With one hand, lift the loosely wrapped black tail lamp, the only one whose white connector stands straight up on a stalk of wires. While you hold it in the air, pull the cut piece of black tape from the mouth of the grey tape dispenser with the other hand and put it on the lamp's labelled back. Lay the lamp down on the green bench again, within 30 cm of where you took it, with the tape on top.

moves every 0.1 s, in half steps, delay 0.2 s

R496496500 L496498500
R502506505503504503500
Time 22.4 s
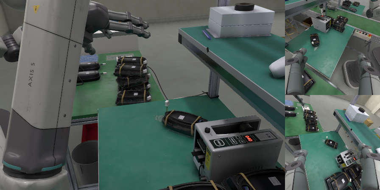C529 R484536386541558571590464478126t500425646i512574647m488574647e451582296 L448560489545562436421495439126t500575645i512426647m488426647e341578520

R512522513507508509500
R525542523511514515500 L498496499
R536556533517518524500
R542566540519522529500
R546574546519526533500
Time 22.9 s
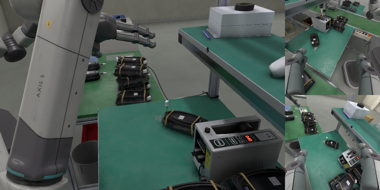C529 R489543389541557571591473469126t500425646i512574647m488574647e448585296 L448560489545563436421495439126t500575645i512426647m488426647e341578520

R549576549518528535500
R551574552517528534500
R552574555514528536500
R552572555511526537500
R553570557509528538500
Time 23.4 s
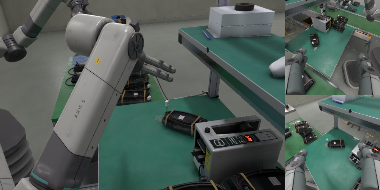C529 R502562402540558571584507447126t500425646i512574647m488574647e444589297 L448560489545563436421495439126t500575645i512426647m488426647e342577520

R554570560506530539500
R551568561503530537500
R548564559499530536500
R541556555495530530500
R536546544493528523500
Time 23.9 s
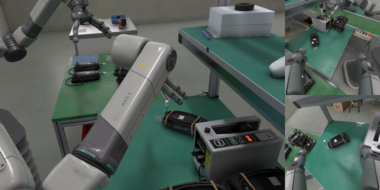C529 R516582417536568564560536429126t500425646i512574647m488574647e457580300 L448560489545563436421495439126t500575645i512426647m488426647e341577520

R532538534493524519500e546490552
R529536535493524519500e537538575
R529546546488528519500e536560600
R533554558481534521500
R530554561478538519500
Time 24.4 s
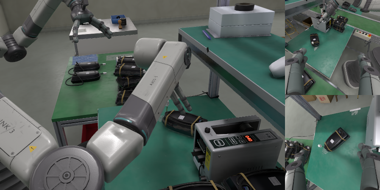C529 R526596428534579551533541415126t500425646i512574647m488574647e471572311 L448560489545563436421495439126t500575645i512426647m488426647e341577520

R526554560476542517500
R521554557474546511500
R516552553473546509500
R511550549473546504500
R506548545473546502500e509484613
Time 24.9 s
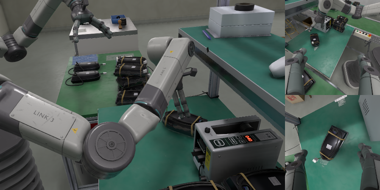C529 R534612442534592520494524403126t500425646i512574647m488574647e479582343 L448560489545563436421495439126t500575645i512426647m488426647e341577520

R500544539477544499500e508468600
R498538532480540496500e506462588
R495528524484532496500e501468574
R493522517488524497500e498476559
R494510509494514498500e497486535
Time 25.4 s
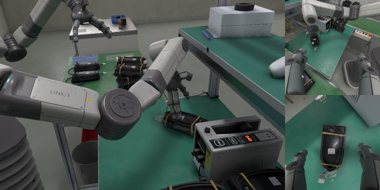C529 R535624452534593487456503410126t500425646i512574647m488574647e481577370 L448560489545563436421495439126t500575645i512426647m488426647e341577520

hold
R499498497500500500500
hold
R498496499
hold
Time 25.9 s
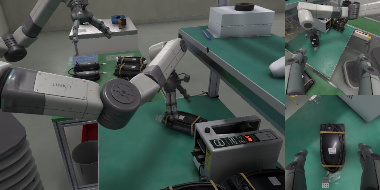C529 R535626454534592480449500414126t500425646i512574647m488574647e481574377 L448560489545563436421495439126t500575645i512426647m488426647e341577520

hold
R496494499
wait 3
R498510499t500505500i500495500m500495500e499496508
R499526497500502500500e501494509
R501540496500504500500t500504500i500496500m500496500e500494511
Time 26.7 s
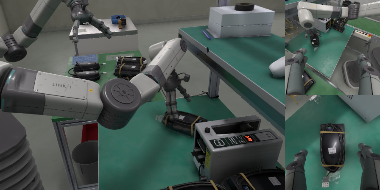C529 R535626454534592480449500414126t500425646i512574647m488574647e481574377 L448560489545563436421495439126t500575645i512426647m488426647e341577520

R501548498500506500500t500504500i500496500m500496500e497496514
R501548498i500496500m500496500
R500546496t500503500i500496500m500496500
R500538496t500503500i500496500m500496500
R501528498i500496500m500496500
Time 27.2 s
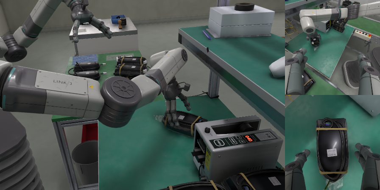C529 R535637454533592479446500416116t500433646i512566647m488566647e481573378 L448560489545563436421495439126t500575645i512426647m488426647e341578520

R500516500t500503499i500496499m500496499
R498510499t500503499i500497499m500497499
R496502499t500503500i500496500m500496500
Rt500504500i500495500m500495500
Rt500504500i500495500m500495500
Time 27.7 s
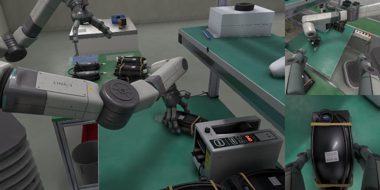C529 R536644453533592479446500416105t500437645i512559647m488559647e480576379 L448560489545563436421495439126t500575645i512426647m488426647e341578520

Rt500504500i500495500m500495500
R498496499t500503500i500501500m500495500
Rt500504501i500496501
Rt500515502i500487501m500489501
R498496499t500526500i500478500m500481500
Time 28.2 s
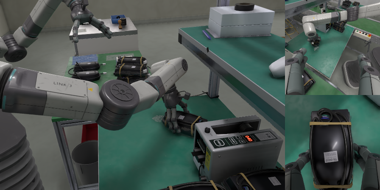C529 R536645453533592479446500416097t500441645i512556646m488554646e480576379 L448560489545563436421495439126t500575645i512426647m488426647e341578520

Rt500529499i500476500m500478500
Rt500530498i500475499m500477499
hold
Rm500477499
Ri500474499
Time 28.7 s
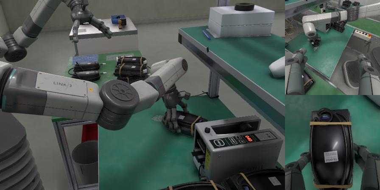C529 R536645453533592479446500416093t500444646i512554647m488552647e480576379 L448560489545563436421495439126t500575645i512426647m488426647e341578520

hold
hold
R484494502500496500500
R469492507500492500500
R452492513500488500500
R442492516500484500500
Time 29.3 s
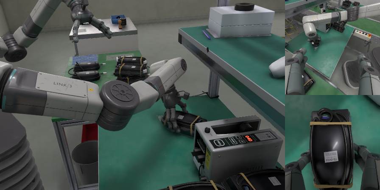C529 R534645454533592480448500415093t500444646i512554647m488552647e480576378 L448560489545563436421495439126t500575645i512426647m488426647e341578520

R433494519500482500500
R427494521500480500500
R424496520500480500500
R422496519499478502500i500477499m500479499
R417496521499476502500
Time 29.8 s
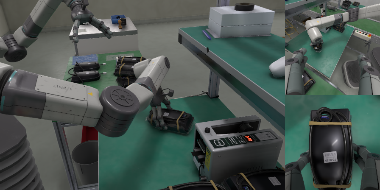C529 R519644459537592485461501408093t500442645i512553647m488550647e480578375 L448560489545562436421495439126t500575645i512426647m488426647e341578521

R418494524499476502500
R420498523499478502500
R425498522499478502500
R440500517499482502500
R452500513499486502500
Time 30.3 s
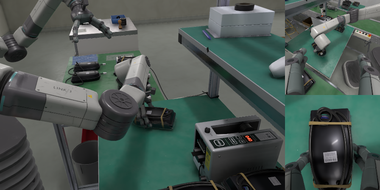C529 R501644464539592491477500403093t500442645i512553646m488551647e479580375 L448560489545563436421495439126t500575645i512426647m488426647e341578521

R469500509
hold
hold
hold
hold
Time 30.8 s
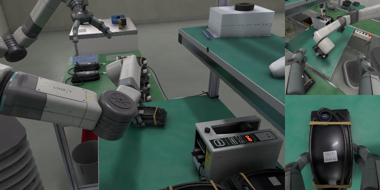C529 R494645466539592493484500401093t500442645i512553646m488551647e478582376 L448560489545563436421495439126t500575645i512426647m488426647e341578521

hold
hold
hold
R498496499500500500500
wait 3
R498496499500500500500
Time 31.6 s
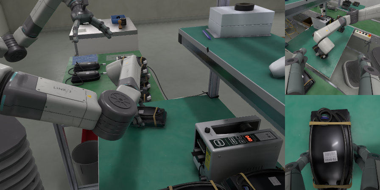C529 R494645466539592493484500401093t500442645i512553646m488551647e478582376 L448560489545563436421495439126t500575645i512426647m488426647e341578520

hold
hold
hold
Rt500522500i500484500m500486500
Rt500506500i500495500m500496500
Rt500499500i500501500m500501500
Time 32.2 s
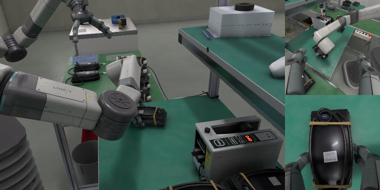C529 R494645466539592493483500401093t500442645i512553646m488551647e478582376 L448560489545563436421495439126t500575645i512426647m488426647e341578520

Rt500499500i500501500m500501500
Rt500499500i500502500m500502500
Rt500499500i500502500m500502500
Rt500496500i500506500m500507500
Rt500491500i500511500m500512500
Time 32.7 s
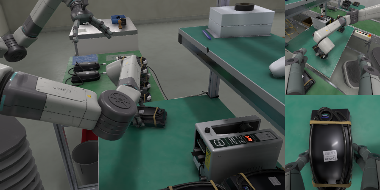C529 R494645466539592493484500401098t500439645i512556646m488553647e478582376 L448560489545562436421495439126t500575645i512426647m488426647e341578520

Rt500492501i500513500m500514500
Rm500510500
Rt500497500i500504500
hold
Rt500499500
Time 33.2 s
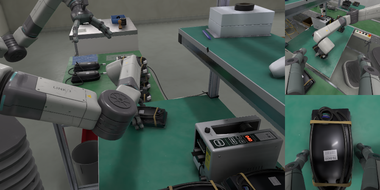C529 R494645466539592493484500401123t500430646i512570646m488569647e478582376 L448560489545562436421495439126t500575645i512426647m488426647e341578520

hold
hold
hold
R496472500502498501500t500504500i500496500m500497500
R494446500t500509500i500491500m500492500 L499500497
R498418495502502501500t500512500i500488500m500489500 L504506495501496503500
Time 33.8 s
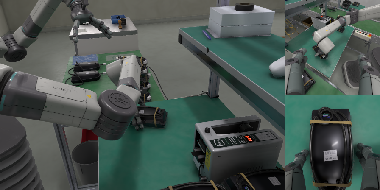C529 R494644466539592493484500401124t500429646i512570646m488570647e478582376 L448560489545562436421495439126t500575645i512426647m488426647e341578520

R501410486504504501500t500510500i500488500m500489500 L512518492500494504500
R511426472520500508500t500507500i500488500m500489500 L520528486502490507500
R519458456539494515500t500504500i500488500m500489500 L525538484503486510500
R528476440550492520500t500505500i500488500m500489500 L532544478504484512500
R529482432553494523500t500506500i500488500m500489500 L535548477504484512500
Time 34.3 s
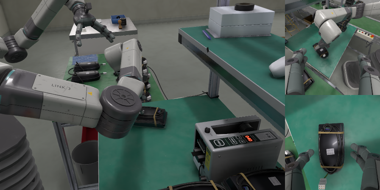C529 R495627463535594503484509402093t500443646i512552647m488554647e482576370 L451565488546565439424493435126t500575645i512426647m488426647e342578520

R528486429551496524500t500508500i500488500m500489500 L534548479502484511500
R526488428550500526500t500509500i500488500m500489500 L533550483502484511500
R525490426548504525500t500509500i500488500m500488500 L533550483504484512500
R526492418547510527500t500509500i500488500m500488500 L533552481504482512500
R525492415544516524500t500509500i500488500m500487500 L531548480505484510500
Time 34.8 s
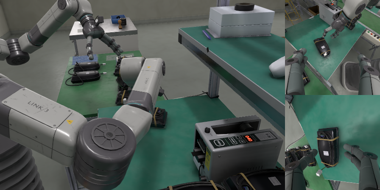C529 R501623447515587547480549415065t500454646i512534647m488537647e480572330 L460579483546571447436486425126t500575645i512426647m488426647e347581517

R526494411543524523500t500511500i500488500m500487500 L531550480505484510500
R523496413535532516500t500512500i500490500m500487500 L531546482505486508500
R520500416526538510500t500513500i500495500m500494500 L530546484505486508500
R518502427516540502500t500513499i500496499m500495499 L525540486506488507500
R516502437510538497500t500508499i500499499 L522536487506488507500
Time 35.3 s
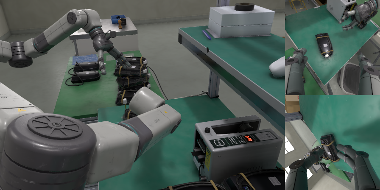C529 R508621425514568572455569443031t500469646i512518647m488518647e470549302 L470592478546578457448484416126t500575645i512426647m488426647e353583512

R511500451507534494500t500506498i500493498m500492498 L520530486505490504500
R509500456505534493500t500503500i500499500m500499500e508426524 L520530488505490504500
R508502452503540488500t500504501e514428540 L524540483505488504500
R513502445502548479500t500503501i500502501 L531548482507486505500
R513504445499550474500t500507497i500495498m500495498 L531552480509486505500
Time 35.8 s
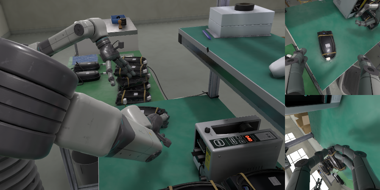C529 R513622410539562568443574465015t500481645i512513646m488513646e468527301 L476602475545582465457485411126t500575645i512426647m488426647e358584508

R514506448496550471500t500501500i500501501m500501500 L533552481511486504500
R514506452495548468500 L531552480512484502500
R514508454495548468500i500503501 L530552479513484501500
R515504461497542469500 L525546484511486498500e521504474
R514504465496536471500 L523542485511486498500
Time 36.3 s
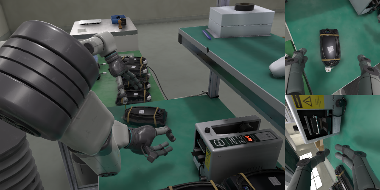C529 R518625396577549541452587487013t500484645i512514647m488514646e472525307 L485617470545587478470491405126t500575645i512426647m488426647e365586500

R512502470497528475500e447648454 L517532489510488497500
R506500479497520480500e450620470 L509524493507490498500
R503498488498512489500
L498502499
hold
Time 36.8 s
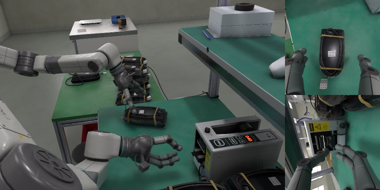C529 R521626388593532517469595494014t500484646i512515646m488515646e464558297 L490626467548587490480500402126t500575645i512426647m488426647e369588494

hold
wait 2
L496494499
L494492500
hold
hold
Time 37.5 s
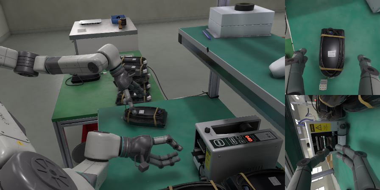C529 R521626388593531517469595494014t500484646i512515646m488515646e462561296 L490626467548587490480500402126t500575645i512426647m488426647e369588494

hold
L502512501t500495500i500505500m500505500
L504528500
L504540500t500495500i500505500m500505500
L504546500502500501500t500496500i500504500m500504500
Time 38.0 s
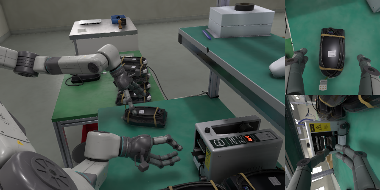C529 R521626388593531517469595495014t500484646i512515646m488515646e462561296 L491628467548587490480500402126t500572646i512429647m488429647e369589494

L504546500t500496500i500505500m500505500
L503544499i500504500m500504500
L500538500t500497500i500504500m500504500
L500528500i500504500m500504500e503502493
L498518499t500497500i500504500m500504500
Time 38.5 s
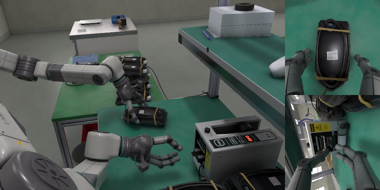C529 R522626388593531517469595495014t500484646i512515646m488515646e462561296 L492640467547588491480500402113t500566646i512436647m488436647e369592490

L498508499t500497500i500504500m500504500
L498504499t500497500i500504500m500504500
Lt500497500i500504500m500504500
Lt500497500i500504500m500504500
Lt500497500i500504500m500504500
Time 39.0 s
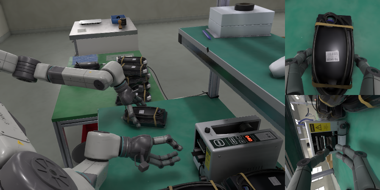C529 R521626388593531517469595495014t500484646i512515646m488515646e462561296 L493645467547588491480500402102t500561646i512442647m488442647e370592489

Lt500497500i500499500m500504500
Lt500501500i500499500m500504500
Lt500496500i500504500m500503500
Lt500484501i500513501m500511501
Lt500473499i500520500m500518500
Lt500471499i500522500m500522500
Lt500470498i500524499m500523499
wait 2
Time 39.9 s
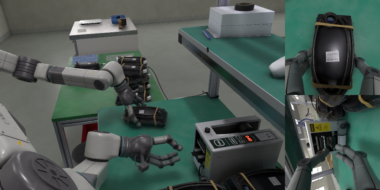C529 R522626388593531517469595495014t500484646i512515646m488515646e462561296 L493645467547588491480500402093t500556646i512445647m488448647e370592489

Lt500470498
hold
R498496499
R506498500 L503490499
R514502501501500498500 L510482497499500497500
R525506501 L521476495498500495500
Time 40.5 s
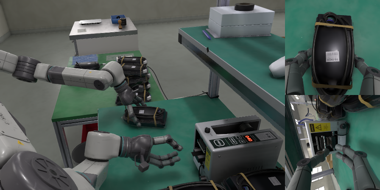C529 R522626388593531517469595494014t500484646i512515646m488515646e462561296 L493645467547588491480500402092t500556646i512446647m488448647e370592489

R532508502 L530474495499500491500
R533508504 L533466493499500487500
R528504505 L530462495497500481500
R524500505 L522460498496500477500
R520498504 L516464498495500474500
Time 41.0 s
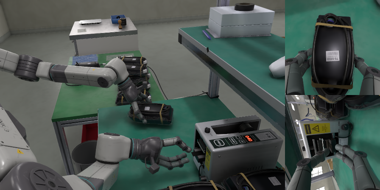C529 R529629389594531517470595495014t500484646i512515646m488515646e461566296 L500639466553584490480500402092t500556646i512446647m488448647e373590486

R512498503 L507470498496500477500
R506496500 L501476498497500481500
L498484499
hold
R498496499
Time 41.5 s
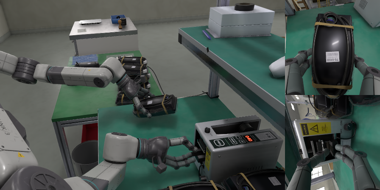C529 R534629390594531517470595495014t500484646i512515646m488515646e460569297 L504632466568572487480500402092t500556646i512446646m488448647e369594488

L498494499
hold
Rt500503500i500498500m500498500
R498496499t500506500i500495500m500496500
R498498499m500496500
Rt500506500i500495500m500496500
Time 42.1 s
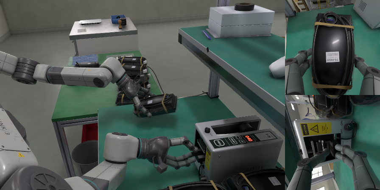C529 R534629390594531517470595495012t500485646i512514646m488514646e460569297 L504632466568572487481500402092t500556646i512446646m488448647e369594488

Rt500506500i500495500m500496500
R496496499t500505500i500495500m500496500
Ri500495500m500495500
Rt500500499m500495500
Rt500505497i500497498m500499499
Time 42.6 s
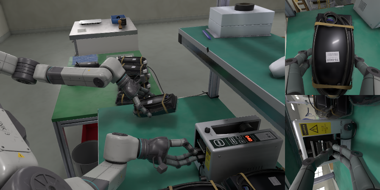C529 R534629390594531517470595495000t500492646i512508647m488509647e460569297 L504632466568572487481500402092t500556646i512446646m488448647e369594488

Rt500509496i500496497m500498498
Rt500512495i500495497m500496497
R496496500t500510496
R487494499i500493497m500495498
R481494499
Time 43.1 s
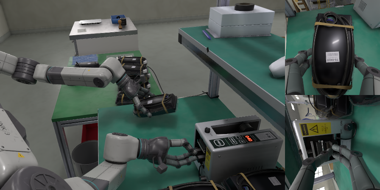C529 R534629390594531517470595495000t500494645i512507646m488507646e460569297 L504632466568572487481500402092t500556646i512446646m488448647e369594488

R471492502
R462488504505502504500
R453484512515508512500
R450480519525514523500
R452476529533518530500
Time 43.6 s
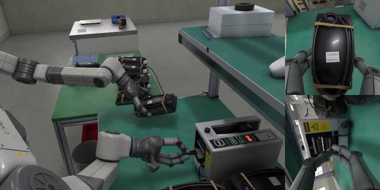C529 R528628391593533517467595497000t500494645i512507646m488508646e460568297 L504632466568572487481500402092t500556646i512446646m488448647e369594488

R460474536537520536500
R469474541539520539500
R476476544538520541500
R484476547535520542500 L498496499501500503500
R487476549535522544500 L498498499500500504500
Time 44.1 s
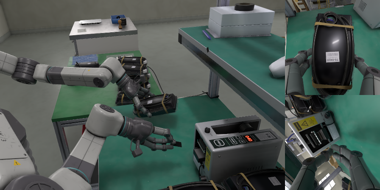C529 R517624399583554516444576532000t500494645i512507646m488508646e458573297 L504632466568572487481500402092t500556646i512446646m488448647e369594488

R494476549532522545500 L498498499500500504500
R497476552531524547500
R498478555527524547500 L498496499501500503500e511486500
R499480558525526546500 L498496499502500505500e513484501
R504480562522528547500
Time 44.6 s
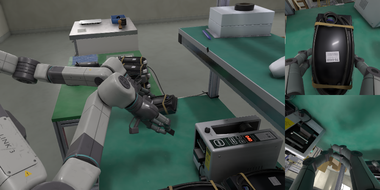C529 R515619413559578520431536562000t500494645i512507646m488508646e458587307 L504633466566574487481500402092t500556646i512446646m488448647e370593487

R506484562520530547500 L496498499500500504500
R507482565519532546500 L498496499
R506484567517534545500 L498496499
R505488569513534544500
R506492573512536541500
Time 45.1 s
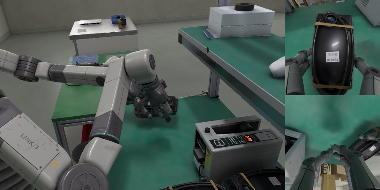C529 R516616429529592525444495583000t500494645i512507646m488508646e464599331 L504633466564576487481500402092t500556646i512446646m488448647e371591487

R501500575510532534500
R497506574509526527500
R490506569509514516500
R487502561510504506500
R486502552511500500500
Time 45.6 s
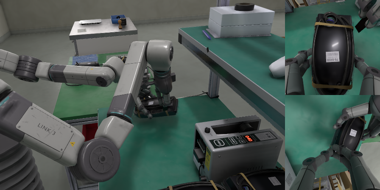C529 R517616449506596529474473593000t500494645i512507646m488508646e467601356 L504633466564576487481500402092t500556646i512446646m488448647e371591487

R488504547509500499500
R491506539508500501500
R491508533510498502500
R491512529510498502500 Lt500472498i500527500m500524499
R491514524508498501500
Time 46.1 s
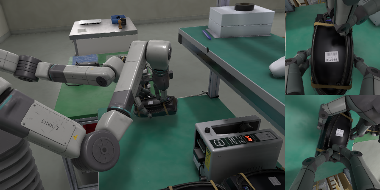C529 R515618461504593536476466591000t500494646i512507647m488507646e465602365 L504634467563576488482500402092t500554646i512444646m488446647e371591488

R496512509506498500500t500507497m500493497 L497492497502502501500
R499506504
hold
hold
hold
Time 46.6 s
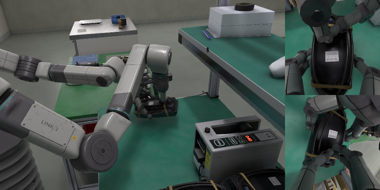C529 R514621465503591541474461589000t500495645i512508647m488508646e464603366 L504634466563577487481500402092t500555646i512444646m488447647e372591487

hold
hold
R496500499
Rt500503499i500496498m500496498
R496498499t500499500i500499500m500499500
